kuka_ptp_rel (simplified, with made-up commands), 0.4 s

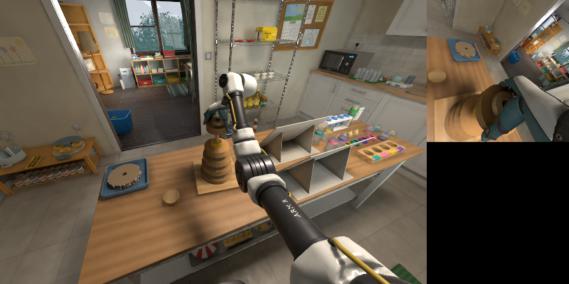R joints 66 11 67 31 -102 -31, 653 -257 339, 0 0 -100, 79 61 0, 96, tips 15 -14 122, 21 108 123, 4 102 126, -13 99 122, -27 98 106. Torso joints 389. Base. Head -20 36. Camera 83 -34 706, 75 -28 -60, -34 -94 0

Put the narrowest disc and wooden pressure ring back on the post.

PTP_REL {A1 -2.26, A2 0.23, A3 0.65, A4 1.05, A5 1.41, A6 0.10}
GRIP(89.9)
